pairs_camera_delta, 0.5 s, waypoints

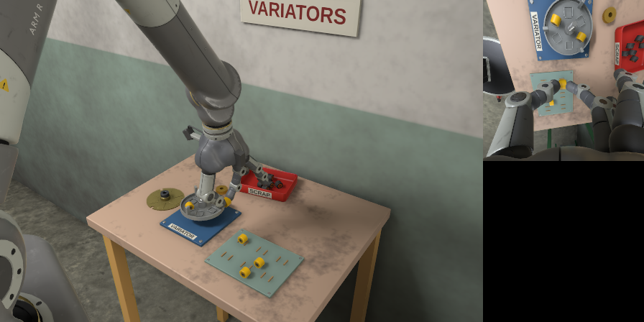R -36 79 934, 6 78 62, 67 -49 55, 9, tips 0 -18 175, 30 99 175, 0 14 177, -30 100 174. Camera 665, -3 -86 -50

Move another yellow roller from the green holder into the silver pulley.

position x=-84 y=-59 z=+75 rotation rx=+3.5 ry=+1.1 rz=+3.5 grip=-9 thumb thumb_x=+0 thumb_y=+19 thumb_z=-8 index index_x=+0 index_y=-4 index_z=+1 middle middle_x=+0 middle_y=-29 middle_z=-15 ring ring_x=+0 ring_y=-6 ring_z=+2
